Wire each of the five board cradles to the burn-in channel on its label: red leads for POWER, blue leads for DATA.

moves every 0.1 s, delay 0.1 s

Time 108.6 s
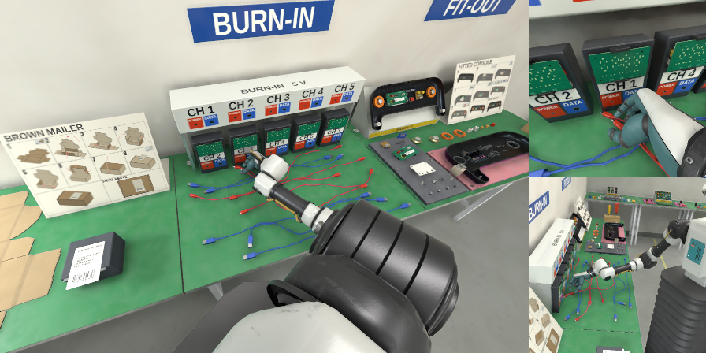C549 R485665401437577512518500598011t515528625i515566626m507543574r490540566l478539559e557625304 E451549

R498496500500519500500
R498495500500522500500
R498495500500524500500
R498495500500525500500
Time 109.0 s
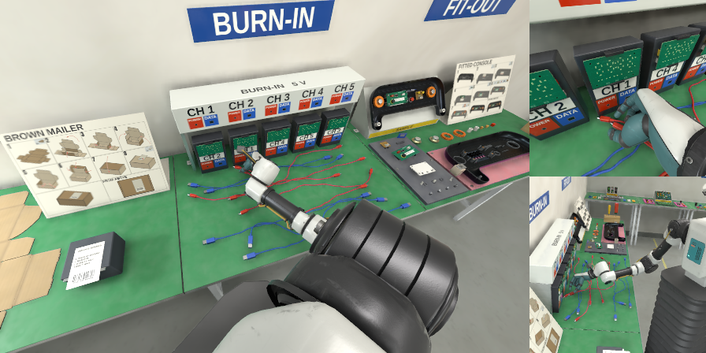C549 R485664402442577528543500590011t515528625i515566626m507543574r490540566l478539559e548629300 E451549

R497495500501525500500
R497496500500525500500
R497497501500525500500
R497496501500525499500
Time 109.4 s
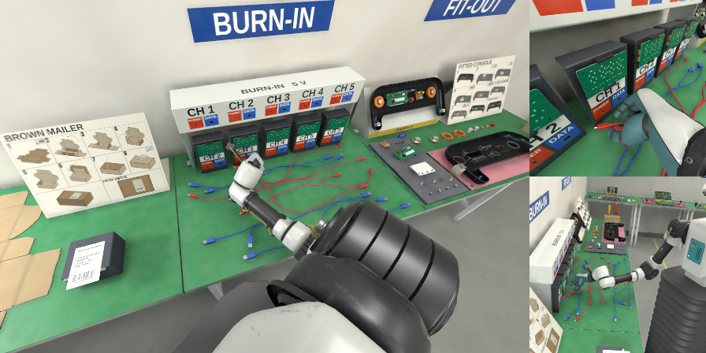C549 R485663403455577546571500570011t515528625i515566626m507543574r490540566l478539559e534632298 E451549

R497497501500525499500
R497497502500522500500
R497497502500520500500
R498497502500515500500
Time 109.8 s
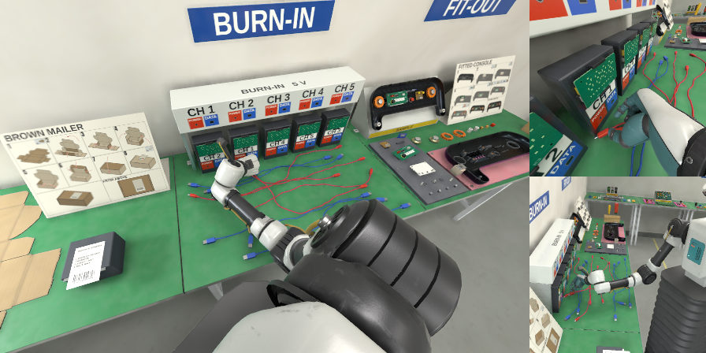C549 R485662404472577558590500544011t515528625i515566626m507543574r490540566l478539559e521630301 E451549

R498497501500511500500
R500498500
hold
hold
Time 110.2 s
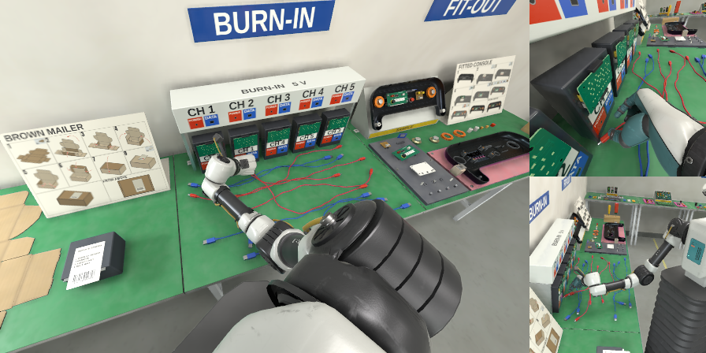C549 R485662405480577561595500532011t515528625i515566626m507543574r490540566l478539559e516629302 E451549

hold
R499501503
R498504506
R497507509
R497509509
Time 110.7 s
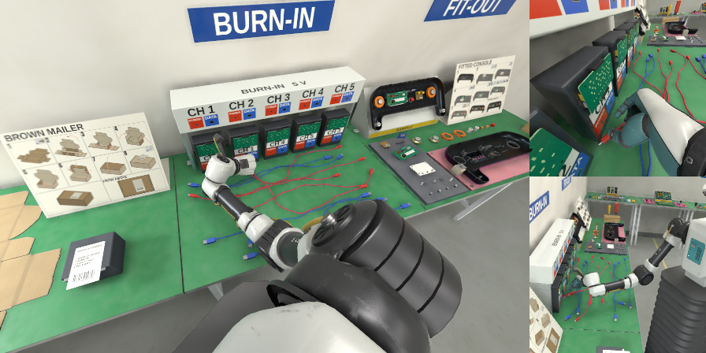C549 R484664407479577561595500532011t515528625i515566626m507543574r490540566l478539559e515628304 E451549

R497510507
R498510504
R500507501
R500504500
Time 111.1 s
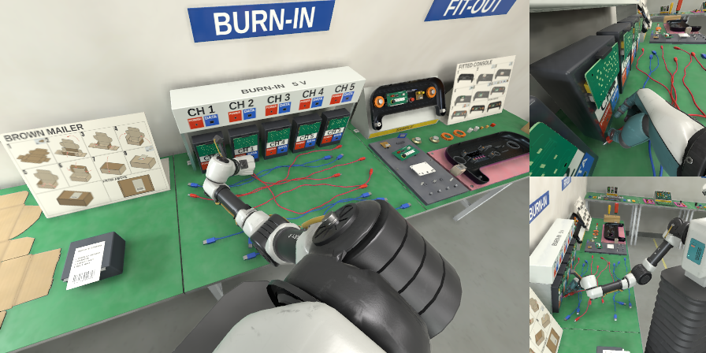C549 R483668410479577561595500532011t515528625i515566626m507543574r490540566l478539559e513626306 E451549

hold
Rt499500500
hold
Rt498500500
hold
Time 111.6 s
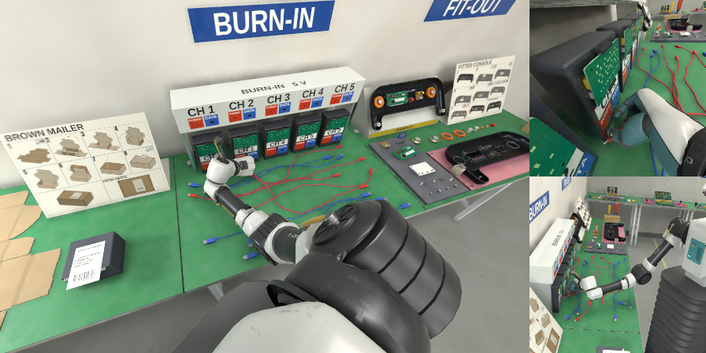C549 R483669410479577561595500532011t516529624i515566626m507543574r490540566l478539559e512626306 E451549

hold
R501500497t497499500
R502500495
R503500491
R503500488t496499500
R504500486
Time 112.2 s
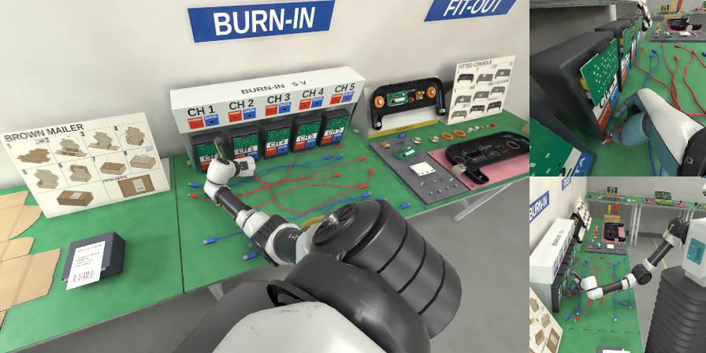C549 R484669408479577561595500532011t516529624i515566626m507543574r490540566l478539559e514627304 E451549

R505500485
R504500487t496500500
R503499490t501500500
hold
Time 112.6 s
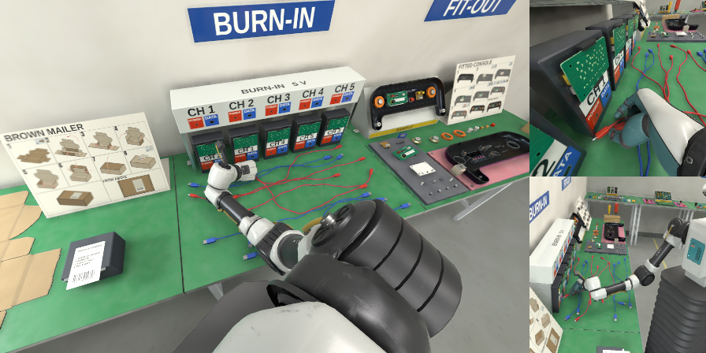C549 R485669404479577561595500532012t512528624i515566626m507543574r490540566l478539559e517630300 E451549

hold
hold
hold
R500495499
R500492499
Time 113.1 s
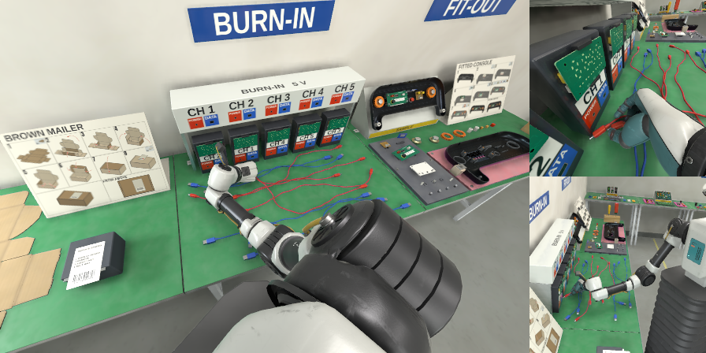C549 R485670403479577561595500532012t514528624i515566626m507543574r490540566l478539559e517630300 E451549

R501492498501498500500
R502495498501496499500
R503496497500492500500
R504495497500487500500
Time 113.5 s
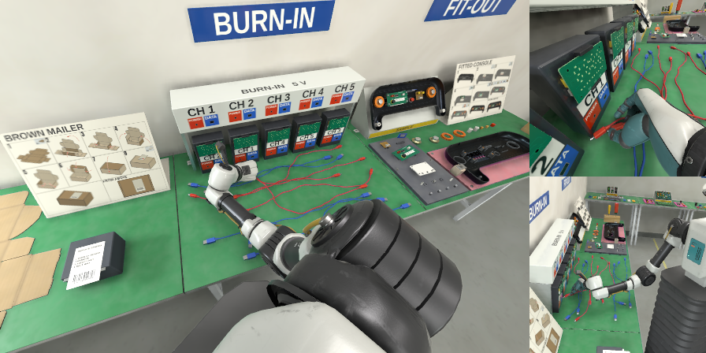C549 R486668403478577560593499536012t514528624i515566626m507543574r490540566l478539559e520631299 E451549

R506495497500482500500
R507495497500478500500
R507495497500476500500
R507495496500476500500
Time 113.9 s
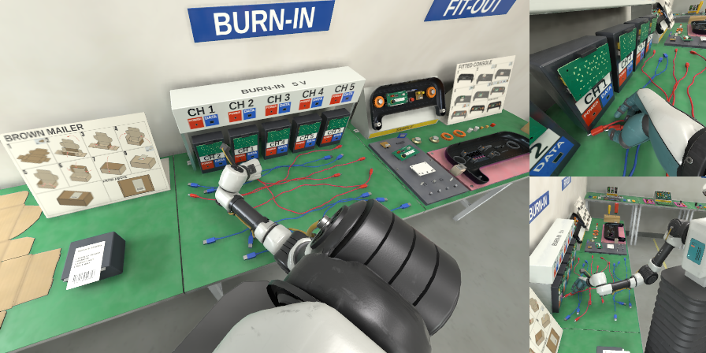C549 R487666401463577552582500558012t514528624i515566626m507543574r490540566l478539559e534633297 E451549

R506496496500478500500
R505497496500481500500
R504497497500485500500
R504498498500489500500
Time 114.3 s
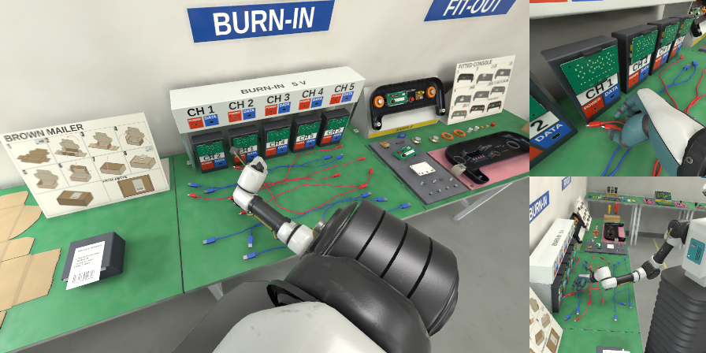C549 R489666400450577540562500579012t514528624i515566626m507543574r490540566l478539559e547631297 E451549

hold
R501499499500498500500
R499498499
hold
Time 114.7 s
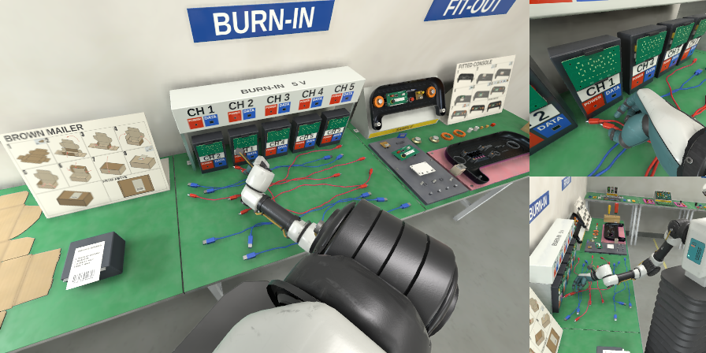C549 R490666399447577536556500583012t514528624i515566626m507543574r490540566l478539559e550630297 E451549

hold
R499502498t501503499i500497499
R500505497t501508498i501492498m500500499r500500499l501500499
R500508497t501502500i500498500m499500500r500500501l501500500
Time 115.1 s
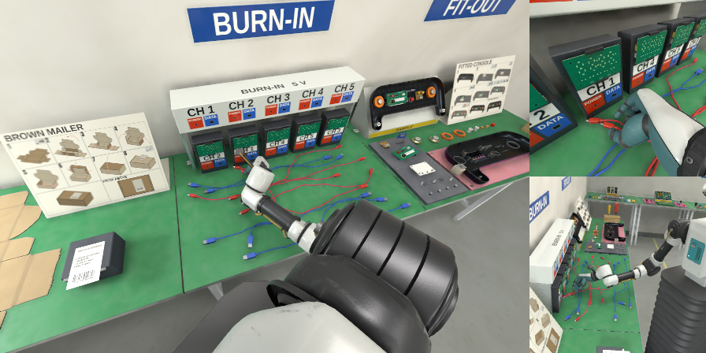C549 R490667399447577536556500583007t515531624i516563625m507543574r490540566l479539559e550630297 E451549

R500509498501500501500t501506499i501495499m500500499r500500499l500500499
R499510499t501511497i501489497m500500497r500500497l500500497
R498510500t500499500i499500500m500500501r500500501l500500501
R495506503t500502499i500497499m500501500r500500499l501500500
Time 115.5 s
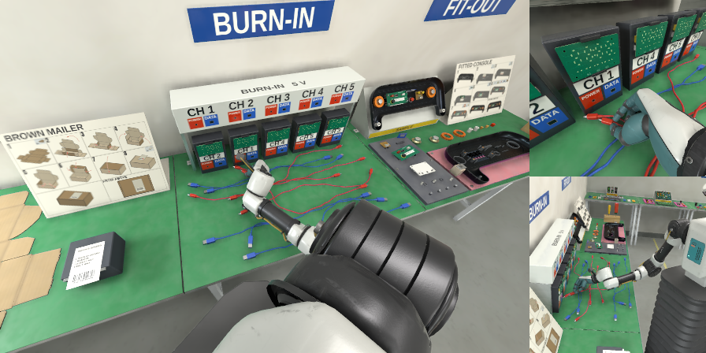C549 R489671399446576536556500583000t516539622i517555623m506543572r490540564l479539558e549631296 E451549

R493502505t499495502i499506502m500500502r500500502l500500502
R493499506t500502500i500499500m500500499r500500499l500500499
R494499504t500503500i500498500m500500498r500501498l500501498
R497499502i501495499m500500497r500500497
